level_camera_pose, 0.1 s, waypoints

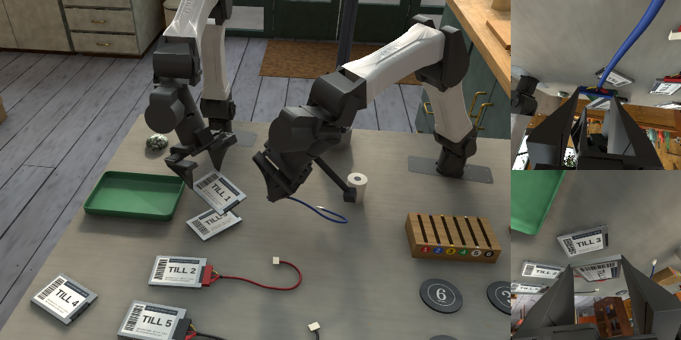R -110 588 733, 36 90 -23, 73 -12 67, 69. L 49 586 680, -55 77 32, -47 3 -88, 45. Camera 687, 0 62 79, 100 0 0
R473647433536590477573488567069 L512646420445577532453503412045

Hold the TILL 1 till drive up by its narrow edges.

R478647437547585475551497586059 L512646420445577532453503412035
